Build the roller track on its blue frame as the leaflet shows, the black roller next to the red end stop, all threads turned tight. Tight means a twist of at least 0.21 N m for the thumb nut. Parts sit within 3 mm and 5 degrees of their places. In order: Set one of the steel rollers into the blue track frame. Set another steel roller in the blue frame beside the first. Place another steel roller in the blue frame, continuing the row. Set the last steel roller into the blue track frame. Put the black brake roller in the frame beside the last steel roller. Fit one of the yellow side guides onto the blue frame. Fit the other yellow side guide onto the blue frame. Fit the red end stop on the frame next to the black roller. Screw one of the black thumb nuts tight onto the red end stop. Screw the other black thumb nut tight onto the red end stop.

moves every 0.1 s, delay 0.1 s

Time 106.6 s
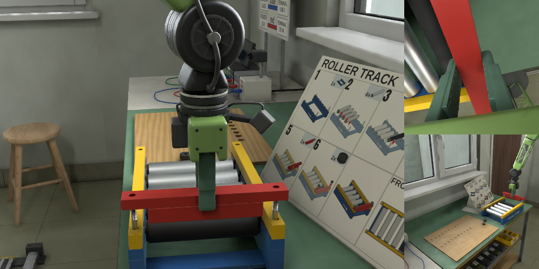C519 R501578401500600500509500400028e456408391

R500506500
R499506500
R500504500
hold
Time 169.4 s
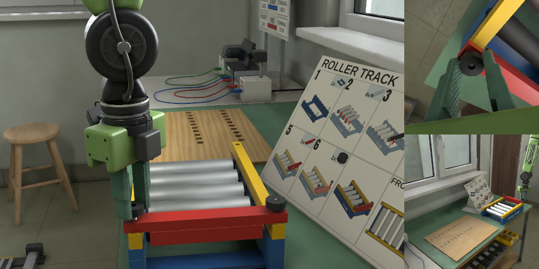C519 R475579399501600500567499575029e450403392

R500501500500541500500
R500501500500541500500
R500501500500540500500
R500501500500540500500
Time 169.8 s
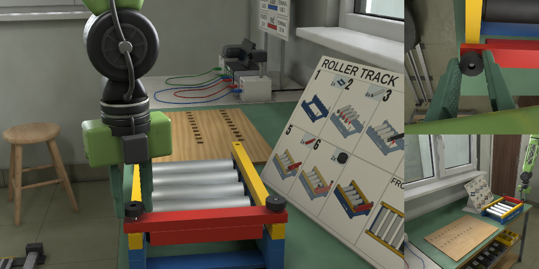C519 R475579399501600500597499524029e450403393

R500501500500541500500
R500501500500541500500
R500501500500541500500
R500501500500541500500
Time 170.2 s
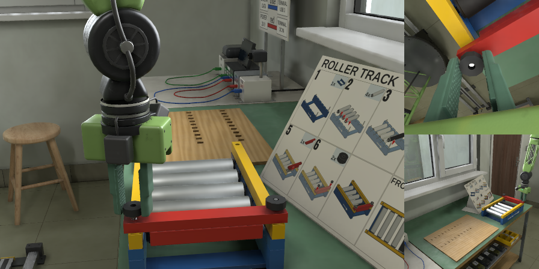C519 R475579399500600500594499466029e450403393

R500501500500541500500
R500501500500541500500
R500501500500541500500
R500501500500541500500
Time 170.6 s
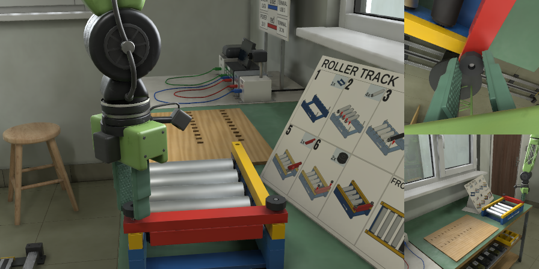C519 R475579399500600499558499419029e450403393

R500501500500542500500
R500501500500542500500
R500501500500542500500
R500501500500543500500
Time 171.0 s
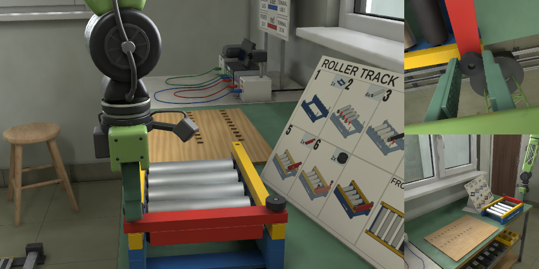C519 R475579399500600500501500400029e450403393

R500501500500543500500
R500501500500542500500
R500501500500542500500
R500501500500542500500
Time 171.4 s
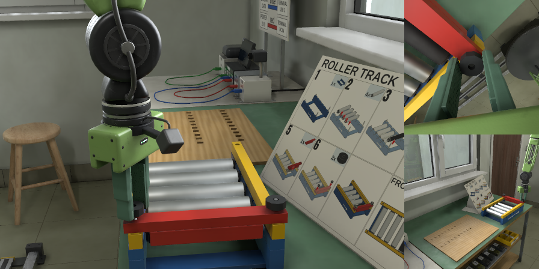C519 R475579399500600500443500418029e450403393

R500501500500542500500
R500501500500543500500
R500501500500544500500
R500501500500544500500
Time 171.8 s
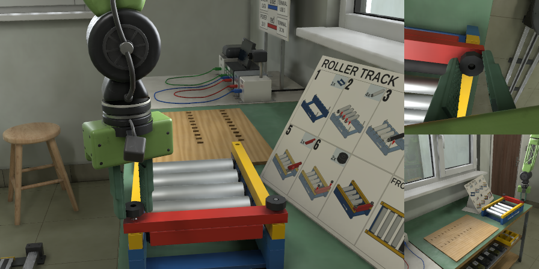C519 R475579399499600500406500467029e450403392

R500501500500544500500
R500501500500544500500
R500501500500543500500
R500501500500542500500
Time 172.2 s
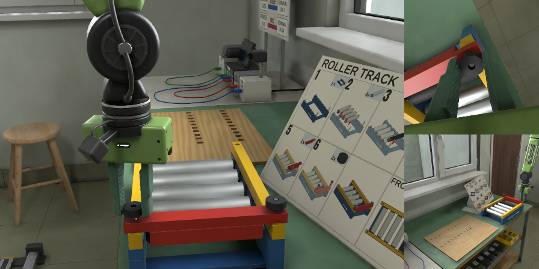C519 R475579399500600500405500530029e450403392

R500501500500542500500
R500501500500542500500
R500501500500541500510
R500501500500529500500
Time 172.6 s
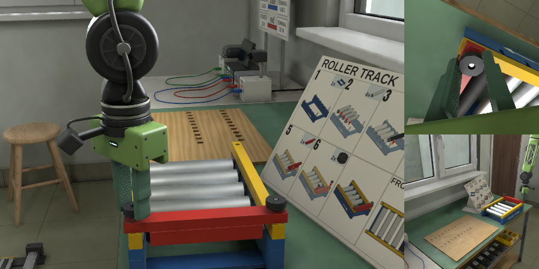C519 R475579399500600501439499579029e450403392

hold
hold
hold
R500500500500487500500
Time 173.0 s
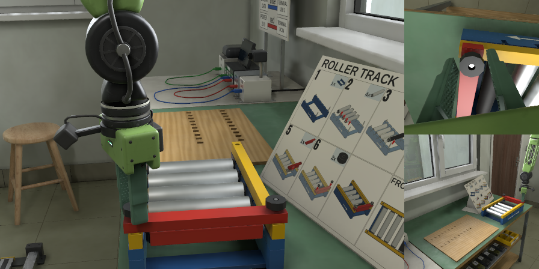C519 R475580399500600501454499589039e450403392

R500500500500470500500
R500500500500460500500
R500500500500458500500
R500500500500457500500
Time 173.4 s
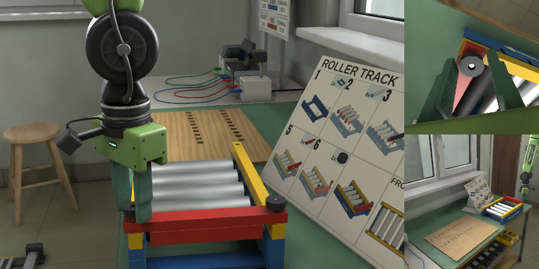C519 R475580399500600501421500561039e450403392

R500500500500457500500
R500500500500457500500
R500500500500457500500
R500500500500457500500
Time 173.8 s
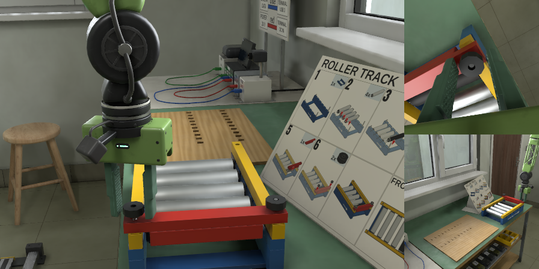C519 R475580399500600500400500502039e450403392

R500501500500457500500
R500501500500457500500
R500500500500457500500
R500499500500457500500
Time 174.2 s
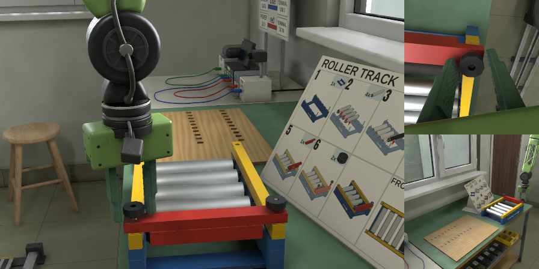C519 R475580399500600500419500442039e451404393

R500500500500458500500
R501501500500458500500
R500500500500458500500
R500500500500459500500
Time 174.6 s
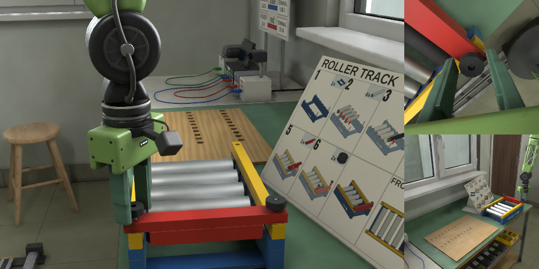C519 R475580399500600500468500405039e451404393

R500500500500459500500
R500500500500458500500
R500500500500458500500
R500500500500459500500
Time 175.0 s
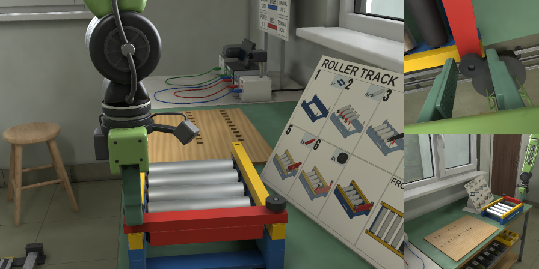C519 R475580399500600500529500404039e451404393

R500500500500459500500
R500500500500459500500
R500500500500459500500
R500501500500459500500
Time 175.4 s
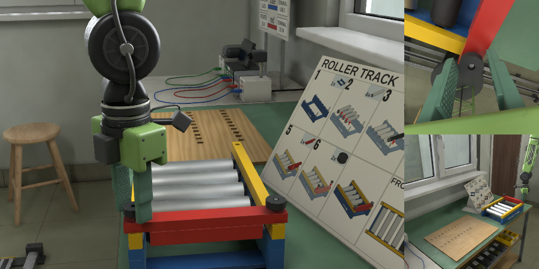C519 R475580399500600500578500438039e451404393

R500500500500459500500
R500500500500460500500
R500500500500460500500
R500500500500460500500
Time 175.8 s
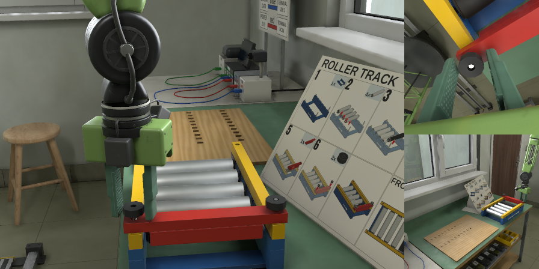C519 R475580399500600500600500493039e451404393

R500500500500460500500
R500500500500460500500
R500500500500460500500
R500500500500461500500
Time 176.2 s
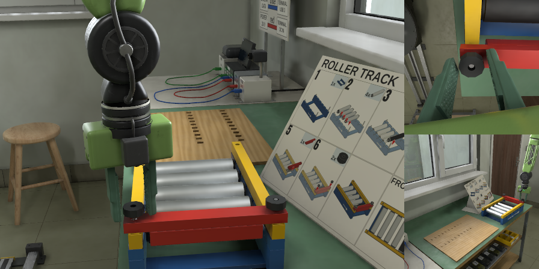C519 R475580399500600500587500550039e451404393

R500500500500461500500
R500500500500460500500
R500500500500459500500
R500500500500459500500
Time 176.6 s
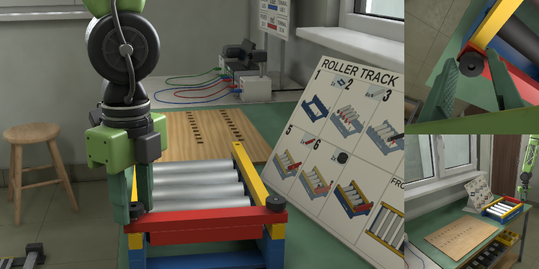C519 R475580399500600500544500590039e451404393

R500500500500462500500
R500500500500476500500
R500500500500491500500
hold
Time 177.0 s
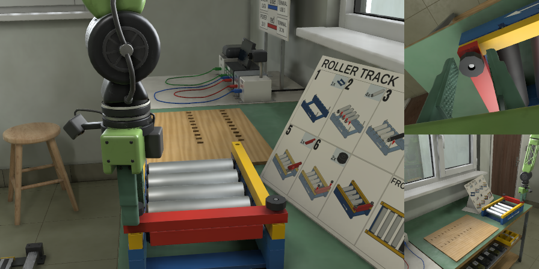C519 R475580399500600500501500600039e451404393

hold
R500500500500500500461
hold
hold
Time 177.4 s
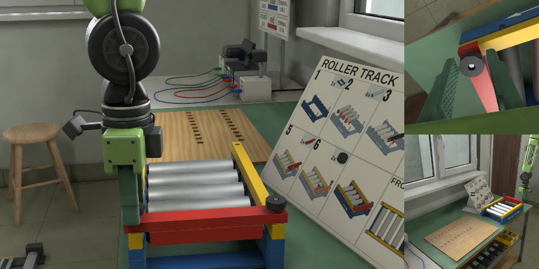C519 R475580399500600500501500600030e451404393

hold
hold
hold
R500500500500503500500
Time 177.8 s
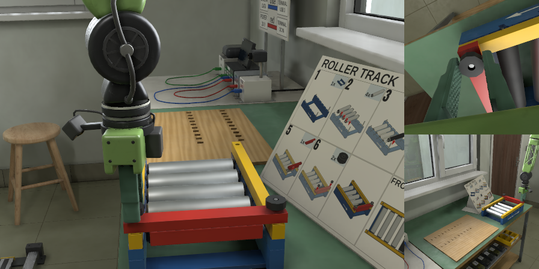C519 R475580399500600500501500600029e451404393

R500500500500517500500
R500500500500532500500
R500500500500540500500
R500500500500542500500
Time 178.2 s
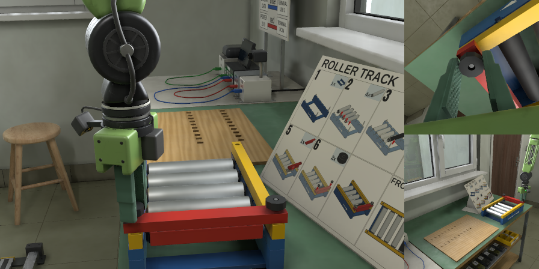C519 R475580399500600500539500592029e451404393

R500500500500541500500
R500500500500541500500
R500500500500540500500
R500500501500540500500
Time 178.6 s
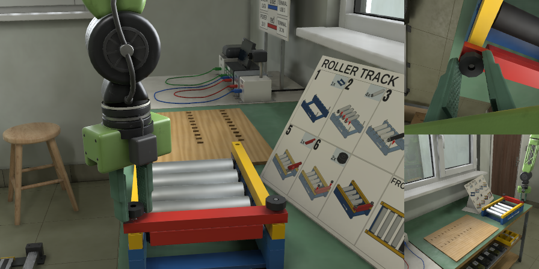C519 R475580399500600500585500553029e451404393

R500500501500540500500
R500500500500540500500
R500500500500540499500
R500500500500540499500
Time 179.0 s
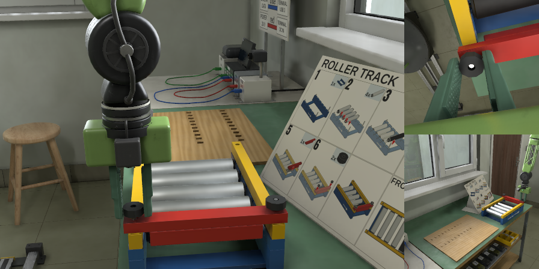C519 R475580399500600500600500497029e451404393

R500500501500539500500
R500500501500539500500
R500500500500540500500
R500500500500541500500
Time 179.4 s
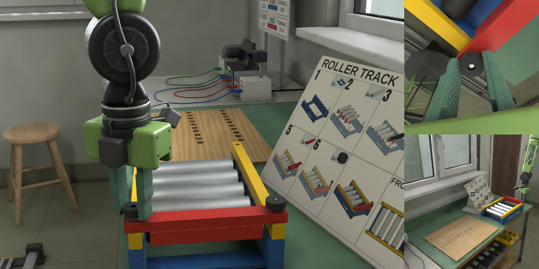C519 R475580399500600500582500442029e451404393

R500500500500541500500
R500500500500541500500
R500500500500542500500
R500500500500542500500
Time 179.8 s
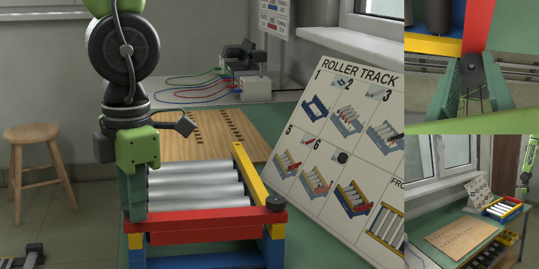C519 R475580399500600500533500406029e451404393

R500500500500541500500
R500500500500541500500
R500500500500542500500
R500500500500543500500
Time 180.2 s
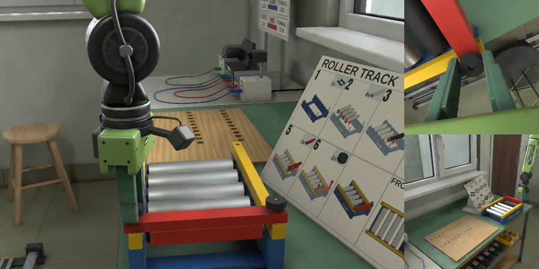C519 R475580399500600500473500404029e451404393

R500500500500543500500
R500500500500542500500
R500500500500542500500
R500500500500543500500
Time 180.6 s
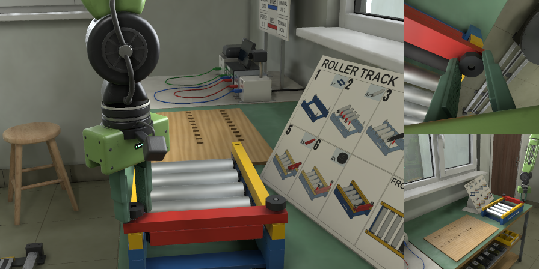C519 R475580399500600500421500438029e451404393

R500500500500543500500
R500500500500543500500
R500500500500543500500
R500500500500543500500
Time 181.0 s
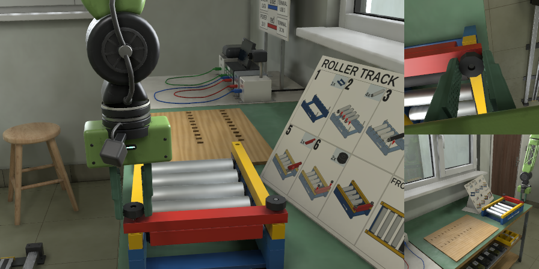C519 R475580399500600500400500497029e451404393

R500500500500543500500
R500500500500543500500
R500500500500543500500
R500500500500542500500
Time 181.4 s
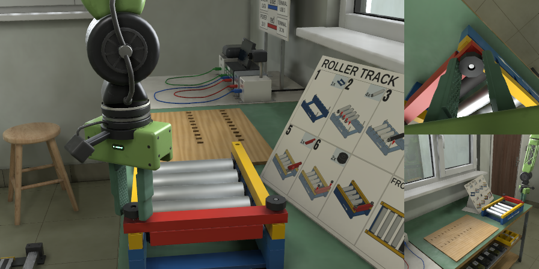C519 R475580399500600500418500557029e451404393

R499500500500541500500
R499500500500533500510
R499500500500518501500
hold
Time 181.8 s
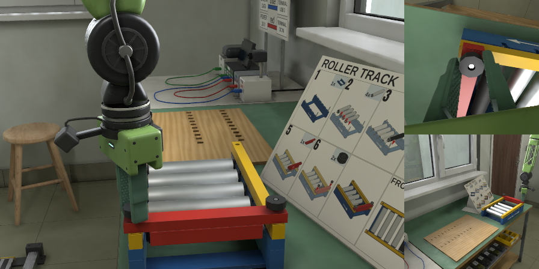C519 R475580399500600500452500587038e451404393

hold
R500500500500492500500
R500500500500476500500
R500500500500463500500
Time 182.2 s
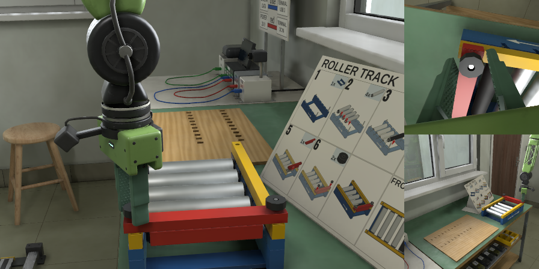C519 R475580399499600500439500579039e451404393

R500500500500458500500
R500500500500458500500
R500500500500458500500
R500500500500457500500
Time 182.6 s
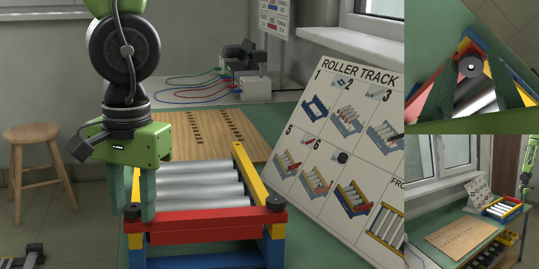C519 R475580399500600500404500529039e451404393

R500499500500457500500
R500499500500457500500
R500500500500457500500
R500501500500457500500
